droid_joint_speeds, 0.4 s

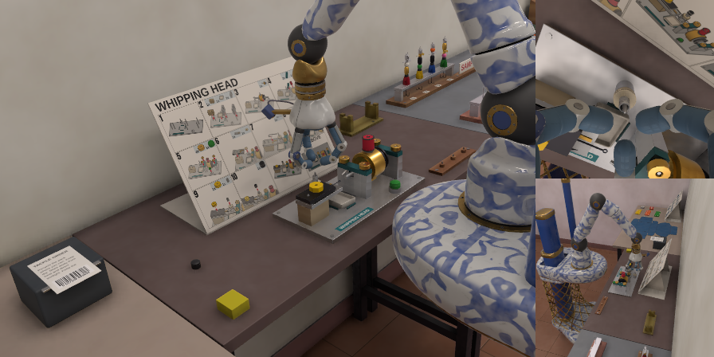R joints 4 22 13 120 -8 39 104, 447 46 83, 0 0 -100, 0 -100 0, 21, tips 0 -19 133, 16 9 133, -16 9 133. Torso joints 501. Base. Camera -265 811 581, 67 -59 -45, -69 -71 -9

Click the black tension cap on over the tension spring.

[0.01, -0.11, 0.01, -0.04, 0.05, 0.15, -0.04, 0.85, 0.000, 0.000, 0.000, 0.000, 0.000, 0.000, 0.000, 0.000, 0.000, 0.000, 0.000, 0.000, 0.000]
